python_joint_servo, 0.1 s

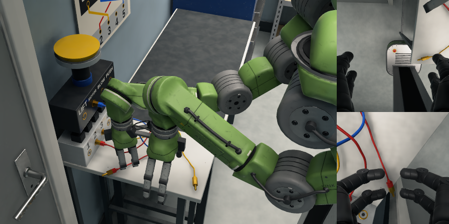R joints -29 16 29 58 132 131 37, 510 42 58, -3 -1 -100, -57 82 0, 22, tips 19 -19 131, 18 19 131, -18 18 131, -18 -19 131. L joints -9 -57 95 79 110 159 -150, 358 153 187, 0 0 -100, 0 -100 0, 126, tips 18 74 147, 18 -74 147, -18 -74 147, -18 74 147. Torso joints 749. Base. Camera 185 722 932, 21 -71 -67, -95 -30 3
right.servo_j([-0.507, 0.284, 0.500, 1.006, 2.309, 2.288, 0.641])
right.gripper.move(0.022)
right.move_thumb(0.019, -0.019, 0.131)
right.move_index(0.018, 0.019, 0.131)
right.move_middle(-0.018, 0.018, 0.131)
right.move_ring(-0.018, -0.019, 0.131)
left.servo_j([-0.166, -0.999, 1.666, 1.371, 1.928, 2.771, -2.618])
left.gripper.move(0.126)
left.move_thumb(0.018, 0.074, 0.147)
left.move_index(0.018, -0.074, 0.147)
left.move_middle(-0.018, -0.074, 0.147)
left.move_ring(-0.018, 0.074, 0.147)
torso.move(0.749)
base.move(0.000, 0.000, 0.000)

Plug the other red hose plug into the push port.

right.servo_j([-0.500, 0.336, 0.444, 0.978, 2.363, 2.202, 0.667])
right.move_index(0.018, 0.018, 0.130)
left.servo_j([-0.165, -1.004, 1.667, 1.375, 1.929, 2.772, -2.618])
